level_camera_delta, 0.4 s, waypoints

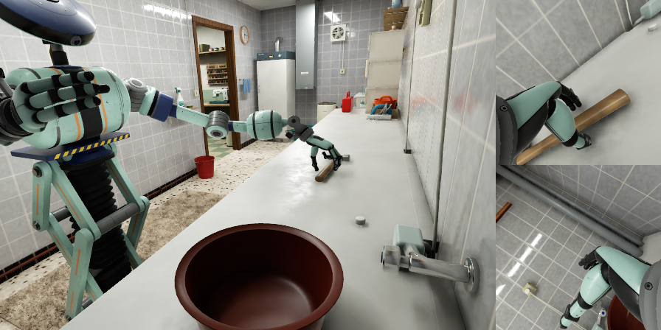R -235 1 445, 93 -15 32, 31 -11 -94, 96, tips 15 -12 123, 21 106 124, 4 106 125, -13 107 122. L 291 363 1052, 16 98 -8, -86 18 48, 60, tips 15 -9 124, 24 -84 126, 6 -85 125, -10 -41 66. Camera 1305, -2 30 95, 100 5 0

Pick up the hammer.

R500500500500500500500 L500502501501500501501t500500500i500500500m500500500r500500500
